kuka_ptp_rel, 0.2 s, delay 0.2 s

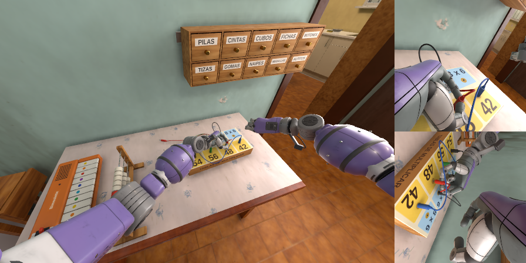R joints 77 49 -65 71 127 -35 -136, 656 -219 172, 82 13 -55, -16 99 0, 11, tips 17 28 107, 18 66 108, 6 43 74, -10 40 66. L joints 56 2 -36 60 50 -31 33, 607 -108 77, 1 -81 -59, -100 -3 3, 1, tips 17 -35 107, 18 -56 109, 6 -45 63, -10 -44 55. Torso joints 463. Base. Camera 153 7 594, 72 7 -69, 9 -100 0

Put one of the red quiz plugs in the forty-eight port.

R: PTP_REL {A1 0.03, A2 -0.01, A3 -0.03, A4 0.01, A5 -0.04, A6 0.03, A7 0.05}
R: GRIP(11.6)
L: PTP_REL {A1 0.10, A2 -0.17, A3 -0.16, A4 0.61, A5 -3.15, A6 -1.56, A7 1.66}
L: GRIP(0.0)
L: SET_thumb({thumb_x 0.6, thumb_y -5.0, thumb_z -5.0})
L: SET_index({index_x 1.0, index_y 3.8, index_z -4.9})
